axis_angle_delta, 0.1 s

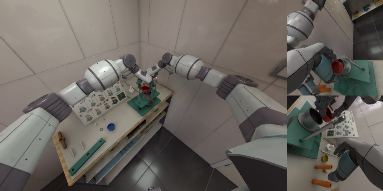R 847 -272 1000, 50 2 -87, -5 100 0, 78, tips 21 9 154, 33 107 155, 9 107 155. L 671 -181 1035, 18 -6 -98, 41 91 2, 48, tips 22 -22 153, 34 -92 155, 9 -91 155. Base. Head -15 46. Camera 121 -22 1540, 67 -18 -72, -26 -97 0

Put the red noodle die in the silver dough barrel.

right position: 0.0 0.0 0.1; gripper: 7.8; thumb: 0.0 0.0 0.0; middle: 0.0 0.0 0.0
left position: -0.5 -1.2 -0.2; rotation: -0.18 -0.42 -0.89 1.2; gripper: 3.4; thumb: 0.1 -1.5 -0.2; index: -0.1 0.7 -0.1; middle: 0.0 0.8 -0.2
base: 0.0 0.0 0.0
